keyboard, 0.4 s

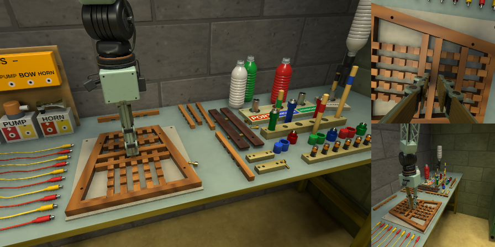R -166 379 532, 0 100 0, -27 0 96, 20. Base. Camera 429, -1 50 87, 100 2 0

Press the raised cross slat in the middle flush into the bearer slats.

> d3 r3 s13
